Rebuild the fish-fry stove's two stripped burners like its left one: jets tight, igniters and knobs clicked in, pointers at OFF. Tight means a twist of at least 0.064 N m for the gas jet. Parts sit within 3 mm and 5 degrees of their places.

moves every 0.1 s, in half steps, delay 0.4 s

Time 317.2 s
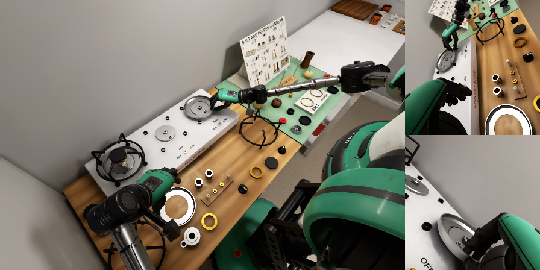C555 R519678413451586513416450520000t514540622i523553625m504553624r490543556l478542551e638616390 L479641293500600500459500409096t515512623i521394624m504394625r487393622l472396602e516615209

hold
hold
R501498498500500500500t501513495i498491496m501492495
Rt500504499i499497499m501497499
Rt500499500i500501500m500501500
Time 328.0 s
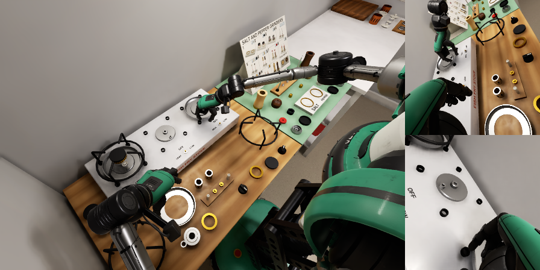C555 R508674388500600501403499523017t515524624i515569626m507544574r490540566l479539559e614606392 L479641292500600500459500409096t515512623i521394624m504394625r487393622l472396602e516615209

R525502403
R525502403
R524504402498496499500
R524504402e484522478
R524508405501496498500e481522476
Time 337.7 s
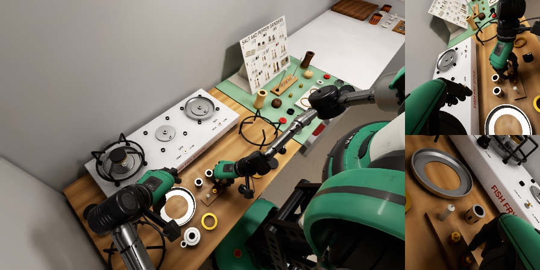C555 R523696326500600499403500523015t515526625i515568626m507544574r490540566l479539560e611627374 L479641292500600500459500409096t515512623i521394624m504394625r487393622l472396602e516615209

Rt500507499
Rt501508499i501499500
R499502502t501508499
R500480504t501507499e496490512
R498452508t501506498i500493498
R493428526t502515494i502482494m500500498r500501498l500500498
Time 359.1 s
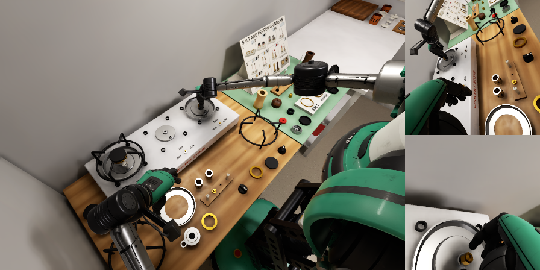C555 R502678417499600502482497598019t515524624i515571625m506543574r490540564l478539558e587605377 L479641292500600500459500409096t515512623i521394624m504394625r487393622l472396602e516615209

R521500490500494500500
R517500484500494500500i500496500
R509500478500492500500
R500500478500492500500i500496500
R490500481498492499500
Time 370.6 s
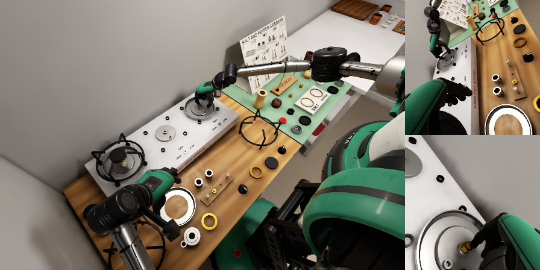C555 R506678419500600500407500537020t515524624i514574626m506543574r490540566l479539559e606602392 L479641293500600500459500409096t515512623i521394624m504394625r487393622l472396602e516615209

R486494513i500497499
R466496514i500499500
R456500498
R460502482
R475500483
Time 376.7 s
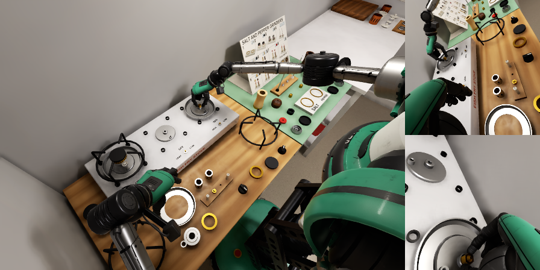C555 R502678418501600500400501508005t515532624i515560626m506543574r491540566l479539560e597603386 L479641292500600500459500409096t515512623i521394624m504394625r487393622l472396602e516615209

Rt503525489i505472487r500500497l501500497
Rt503527488i506470485m500500497
Rt503528488i506469485m500500497r500500497l501501497
R501498498t503527488i505470485m500500497r500500497
Rm500500497l500500498
R501498498500510500500m500500497r499500497l500500498
R501498498500526500500
R501498498500538500500m500500497r500500497l500501498
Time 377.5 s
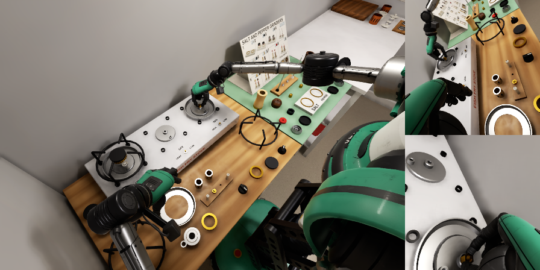C555 R502678418501600500400501508001t515535624i516558626m506543570r491540562l479540556e597603386 L479641293500600500459500409096t515512623i521394624m504394625r487393622l472396602e516615209

R500498500500542500500e510486512
R500498500500542500500t506527488m500500497r500501498l500501498
R502498501502542501500
R502498501500542500500
R502498501500542500500t510527488m500501499r500501499l500501499
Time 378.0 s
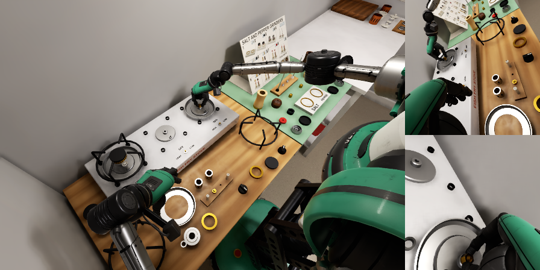C555 R501678418501600500404501528001t513535624i517558626m506544566r490540559l479540553e600601389 L479641293500600500459500409096t515512623i521394624m504394625r487393622l472396602e516615209

R502498501500532500500
R502498501500516500500t513528488i504472486m500501499r500502499
hold
Rt515528488
R504498502
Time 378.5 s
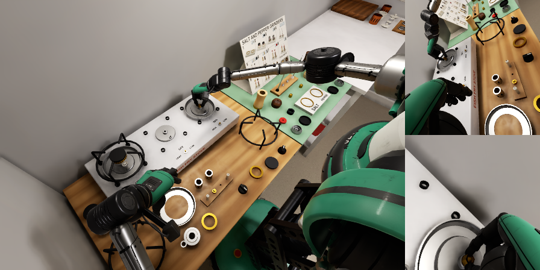C555 R501678417500600500419500559000t509535623i517557625m506544564r490541557l478541552e599601389 L479641292500600500459500409096t515512623i521394624m504394625r487393622l472396602e516615209

Rt508515495i501485494
R504496502t499500500i500499500
Rt499499500i500501500
Rt500499500i500501500
Rt501498500i500502500
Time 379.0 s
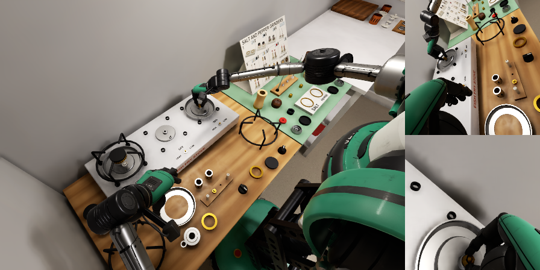C555 R501678417500600500424500564001t509535623i517557625m506545563r490542556l478542551e599601388 L479641292500600500459500409096t515512623i521394624m504394625r487393622l472396602e516615209

Rt501498500i500502500
Rt503495500i499506499m500499504r500499504l500499503
Rt505496501i498506499
Rt505497501i498505499m500500507r500497504l501498506
Rt504499501i499501500m500500506r500499505l500499503
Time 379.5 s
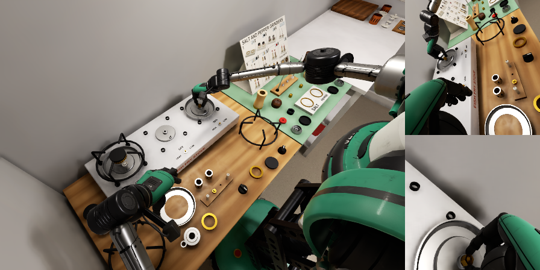C555 R501678418500600500424500565005t508532623i517561626m506545563r490542556l478542551e599601388 L479641292500600500459500409096t515512623i521394624m504394625r487393622l472396602e516615209

Rl500500503
Rt502500500r500501503l500500502
Rm500500502r500500502
Rm500500502r500500502
Rm500500502l500500501
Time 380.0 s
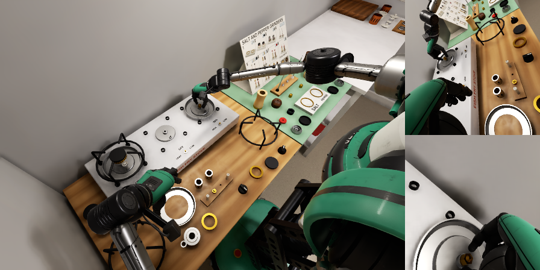C555 R501678418500600500424500565013t513528624i515567625m507544569r490540561l479540556e599601388 L479641293500600500459500409096t515512623i521394624m504394625r487393622l472396602e516615209

R502488496t500498500i500502500m500500502
R504468488
R513462466l501499501
R524476431500502500500e534490522
R533494409e534498517
R536504399e528508510
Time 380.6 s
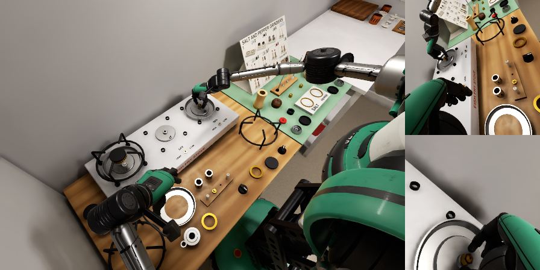C555 R501676417500600500424500565013t515527624i515567625m507543574r490540565l478540559e600600390 L479641293500600500459500409096t515512623i521394624m504394625r487393622l472396602e516615209

R537512398498502499500e521516502
R536514399e514518498
R534514398499502497500e505518494
R536516399e501522489
R537514398500502500500e498524486
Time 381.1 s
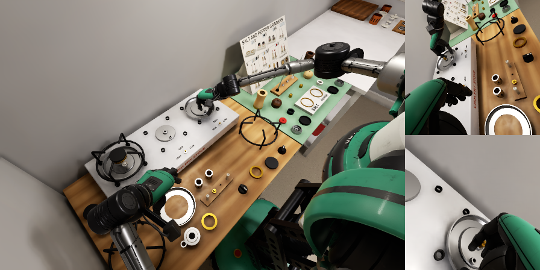C555 R507671399499600501424499565015t515526625i515568625m507544574r490540566l479539560e608599394 L479641292500600500459500409096t515512623i521394624m504394625r487393622l472396602e516615209

R535512397e495526484
R534514398e488528480
R535514401498502499500e485530477
R535512401e482530470
R535512401501502498500e479532467
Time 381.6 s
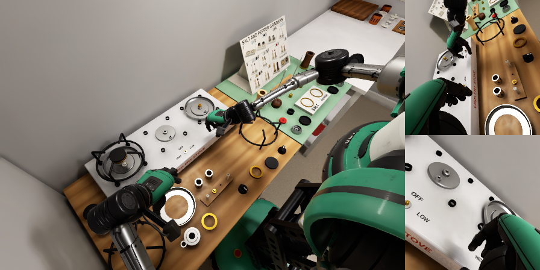C555 R518675369499600500426499567015t515526625i515568625m507544574r490540566l479539560e610606391 L479641293500600500459500409096t515512623i521394624m504394625r487393622l472396602e516615209

R532512411501502498500e479530467
R526510428e483526471
R518506453e490516479
R507502481
hold
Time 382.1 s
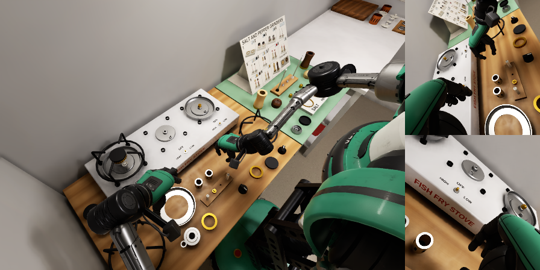C555 R527678342499600500427499569015t515526625i515568625m507544574r490540566l479539560e605615383 L479641293500600500459500409096t515512623i521394624m504394625r487393622l472396602e516615209

R499500502
hold
hold
R500516500
R500532500
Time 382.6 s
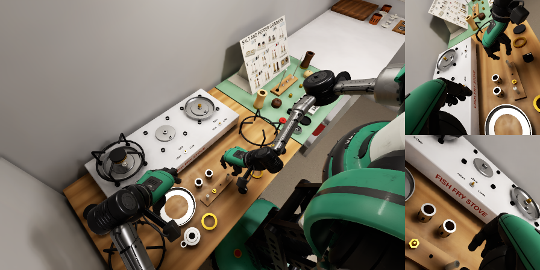C555 R530679333499600500427500569015t515526625i515568625m507544574r490540566l479539560e603617380 L479641293500600500459500409096t515512623i521394624m504394625r487393622l472396602e516615209

R500540500499500502500
R500540500
R500532500
R502522501e497504496
R502512501
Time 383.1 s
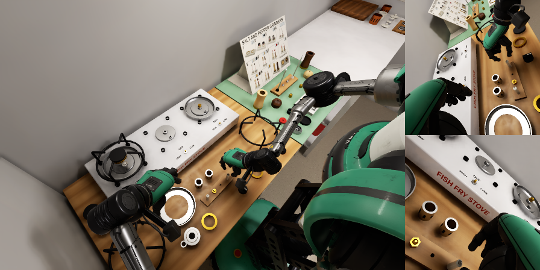C555 R530683333500600500427500569015t515526625i515568625m507544574r490540566l479539560e604618379 L479641292500600500459500409096t515512623i521394624m504394625r487393622l472396602e516615209

R500504500
hold
hold
Rt500504500i499497500
Rt500506500i500495500
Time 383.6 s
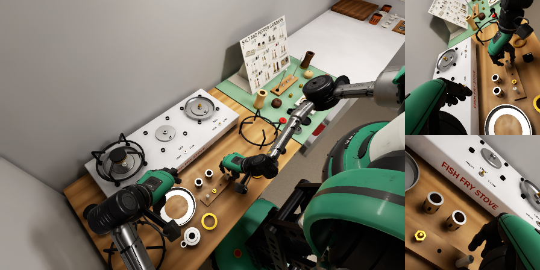C555 R530691333499600500427499569015t515526625i515568625m507544574r490540566l479539560e604620378 L479641292500600500459500409096t515512623i521394624m504394625r487393622l472396602e516615209

hold
Rt500505500i500495500
Rt500505500i500495500
Rt500505500i500495500
Rt500505500i501494500
Rt500501499i500498499
Rt501512495i502487495m500500498r500500499l500500499
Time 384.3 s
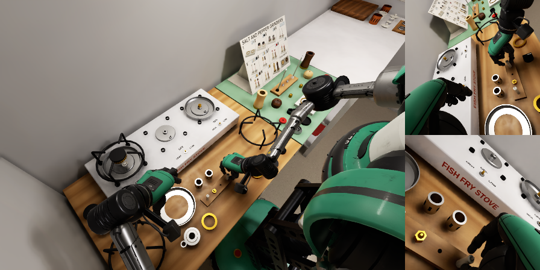C555 R530691333499600499427500569005t515533625i515562626m507544574r490540566l479539560e604620378 L479641292500600500459500409096t515512623i521394624m504394625r487393622l472396602e516615209

Rt503524489i505477489m500500497r500500497l500500497
Rt504532485i506470485
Ri506471485m500500497r500500497
Rt504530486m500500497r500500497l501501497
Rm500500497
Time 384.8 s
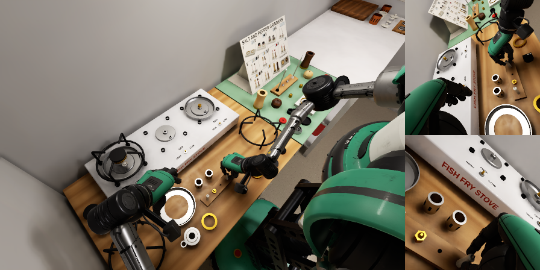C555 R530691333499600499427500569000t515536624i516558625m507544574r490540565l479539559e604620378 L479641292500600500459500409096t515512623i521394624m504394625r487393622l472396602e516615209

Rm500500497r499500497
Rm500500497r499500497l500500498
R500496500
R499476502m500500497r500501497l500500498
R497452510
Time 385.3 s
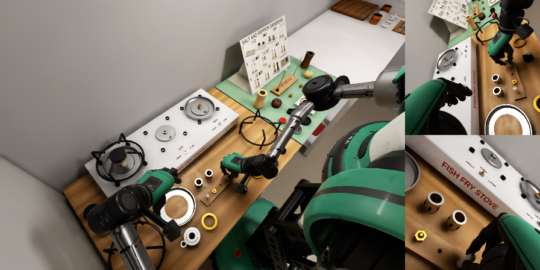C555 R530691333499600499427500569000t515537624i516557625m507544569r491540560l479540554e604620378 L479641292500600500459500409096t515512623i521394624m504394625r487393622l472396602e516615209

R490438533
R481436558t505530486m500501498r500501499l500501499e508460538
R477450580e513456540
R472464594500502500500e519462537
R470474597m500500499r500502499l500501499e521466533
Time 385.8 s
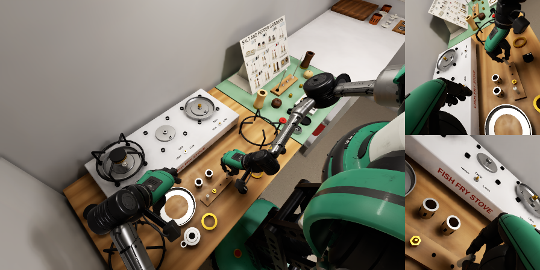C555 R529682337498600500428499569000t515537624i516557625m507544565r490541557l479540552e605617381 L479641292500600500459500409096t515512623i521394624m504394625r487393622l472396602e516615209

R470478597e519468528
R471478600e517470524
R471478600500502500500e512472520
R470480597e508476515
R469478599e504476513
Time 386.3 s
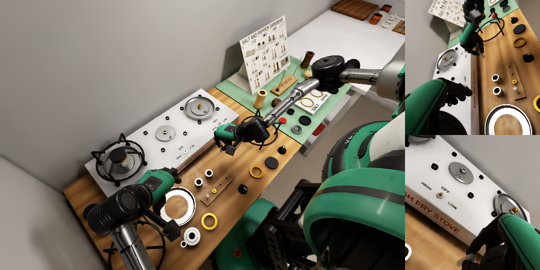C555 R521672361499600500428499569000t515537624i516557625m507545563r490543556l478542551e610607391 L479641293500600500459500409096t515512623i521394624m504394625r487393622l472396602e516615209

R472480598e501476512
R472480598
R469482599502502501500
R471490595
R477504576
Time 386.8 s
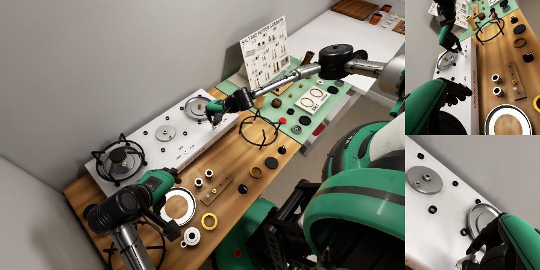C555 R514667388500600500428500570000t515537624i516557625m507545563r490543556l478542550e612600395 L479641292500600500459500409096t515512623i521394624m504394625r487393622l472396602e516615209

R485516551
R493514526
R499506506
hold
hold
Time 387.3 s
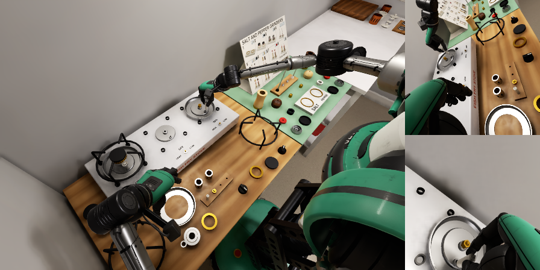C555 R507667411500600500429500570000t515537624i516557625m507545563r490543556l478542550e608598394 L479641293500600500459500409096t515512623i521394624m504394625r487393622l472396602e516615209

hold
hold
R501502498504500505500
R503506495507500508500e512500504
R503514495505500507500
R501520498
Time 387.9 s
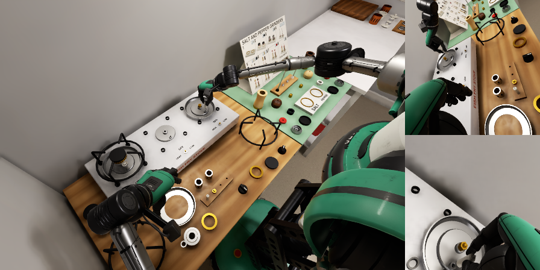C555 R507668412499600501429499571000t515537624i516557625m507545563r490543556l478542550e608598394 L479641292500600500459500409096t515512623i521394624m504394625r487393622l472396602e516615209

R500522500
R500518500
R500516500
R500516500
R503522499
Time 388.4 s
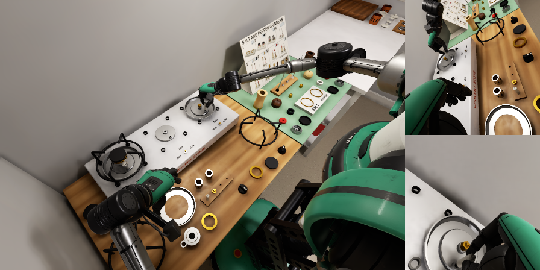C555 R507671411495600504429494570000t515537624i516557625m507545563r490543556l478542550e609600394 L479641292500600500459500409096t515512623i521394624m504394625r487393622l472396602e516615209

R503526499
R500526500t507529486
R502524501t505529486
R502516501
R502508501
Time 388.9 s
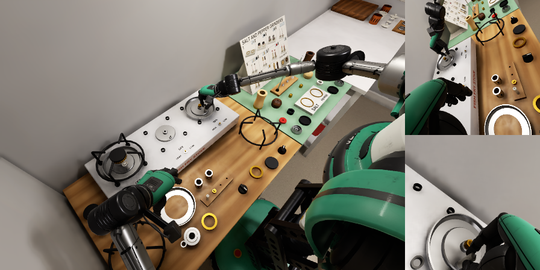C555 R507673411494600505429493570000t514537624i516557625m507545563r490543556l478542550e608601393 L480641292500600500459500409096t515512623i521394624m504394625r487393622l472396602e516615209

R502500501
R500492500
R500492500
hold
hold
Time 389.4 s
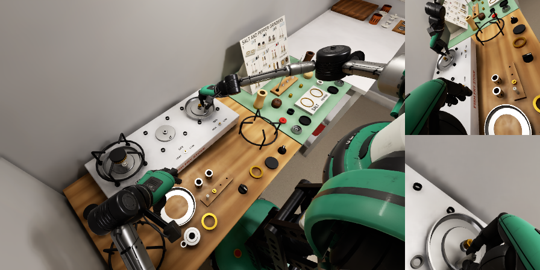C555 R507673411495600504429493570000t515537623i516557625m507545563r490543556l478542550e609601393 L480641292500600500459500409096t515512623i521394624m504394625r487393622l472396602e516615209

R498496499t502516494i503485494
Rt499500500i500499500
Rt500499500i500501500
Rt500499500i499502500
Rt500499499i499502499
Rt500498500i499503500
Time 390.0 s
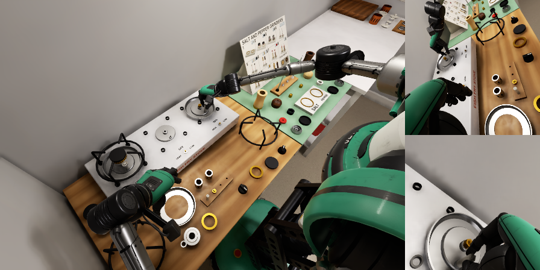C555 R507673411495600504429494570000t515537624i517557625m507545563r490543556l478542550e609601393 L479641293500600500459500409096t515512623i521394624m504394625r487393622l472396602e516615209

Rt501492500i500508500m500498503r500498504l500499503
R502502501i500506500m500497505
Ri500505500m499499507r500498507l501498506
R502498501m499500506l501499503
R501482498m500500503l500500502
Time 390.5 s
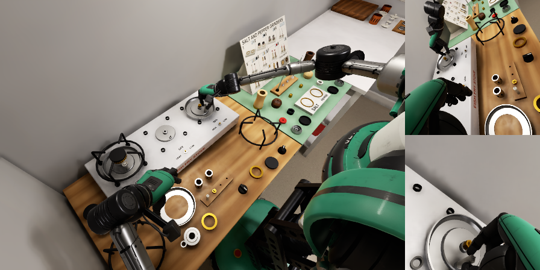C555 R507672411495600504429493570005t514533624i516561625m507545563r490543556l478542550e609601393 L479641292500600500459500409096t515512623i521394624m504394625r487393622l472396602e516615209

R500464500m500500502r500500502l500500502
R500454500m500500502r500500502e505476512
R502456501
R500472500m500500502r500500502l500500502
Rm500501502
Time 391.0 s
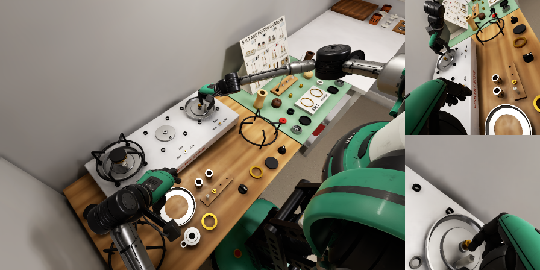C555 R507670411495600504429493570014t515526624i516567625m506543571r490541563l478540556e609599394 L479641293500600500459500409096t515512623i521394624m504394625r487393622l472396602e516615209

hold
Rl501499501
hold
Rt500497501i500505501m500500503
Rt500486502i500517502m499502518
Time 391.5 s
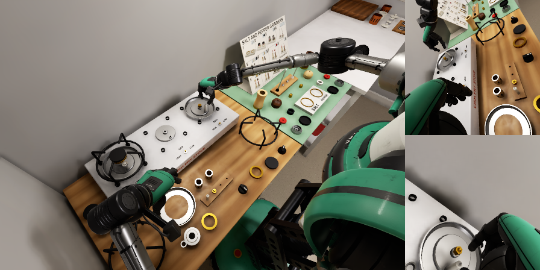C555 R507663411495600504429493570014t515526624i516567625m506543573r490541566l478540559e610596396 L479641292500600500459500409096t515512623i521394624m504394625r487393622l472396602e516615209

Rt500473502i503526502m498520541
Rt500468499i505531499m497553547
Rt500474497i507522497m500557533
Ri506513497m502539511
Rt500494498m503520500
hold
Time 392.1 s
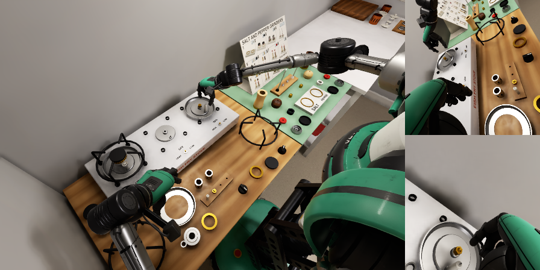C555 R507663411495600504429493570048t515507627i517588628m505551604r490541566l479539560e610596396 L479641292500600500459500409096t515512623i521394624m504394625r487393622l472396602e516615209

hold
Rm500502500
hold
hold
R502504474500504500500t500508502i500498501m500498500
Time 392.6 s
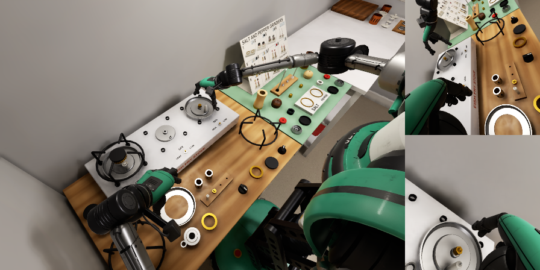C555 R507663411495600504429493570096t515488623i524606624m507605625r490541566l479539560e610596396 L479641292500600500459500409096t515512623i521394624m504394625r487393622l472396602e516615209

R504512448498508499500t500513502i500492501m500492500
R505518424498510499500t500516501i500488501m500488500
R506520411499512497500t500512500i500488500m500488500
R505522403499512497500t500510500i500489500m500488500e474520480
R504524401498512499500t500511500i500488500m500488500e469518477
R506524402498514499500t500513500i500487500m500488500
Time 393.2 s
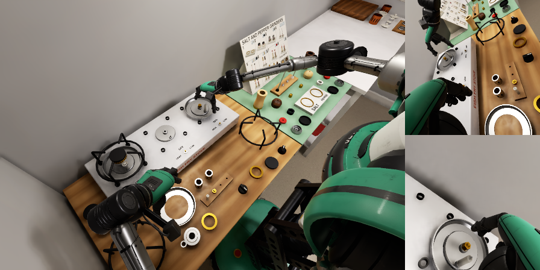C555 R508665401495600503433494574084t515500625i524598626m507599625r490541566l479539560e609599394 L479641293500600500459500409096t515512623i521394624m504394625r487393622l472396602e516615209

R506524402497514496500t500506500i500488500m500488500
R506522402497512496500t500503500i500495500m500495500
R507522400498512499500t500502500i500496500m500495500
R507522400498514499500m500497500
R506524402499514497500i500497500e460524448
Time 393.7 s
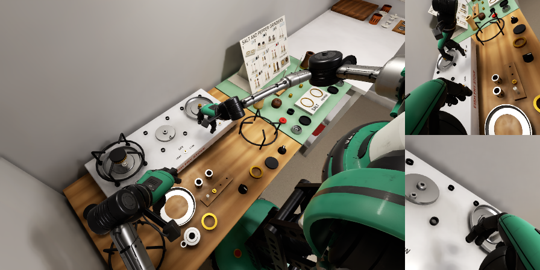C555 R509670377497600502442496581052t515515625i524581625m506582625r490541566l479539560e603604389 L479641293500600500459500409096t515512623i521394624m504394625r487393622l472396602e516615209

R507528404499512497500t501513498i499492499m500493498r500500498l500501498
R506532411499512497500t500503500i500498500m500498500r500499500l500501500
R504536432498510499500t500499500i500501500m500501500l500500501
R502536456498506499500l500500501
R502524479
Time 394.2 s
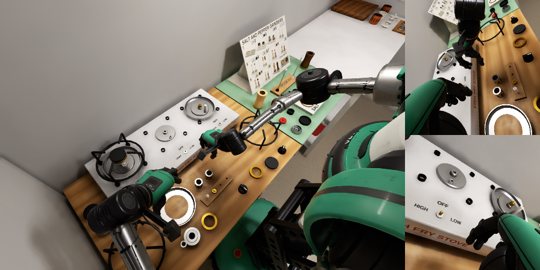C555 R510678347499600501453499588040t515520624i523574625m506574625r490541566l479539559e591614373 L479641292500600500459500409096t515512623i521394624m504394625r487393622l472396602e516615209

hold
hold
hold
hold
R502516501
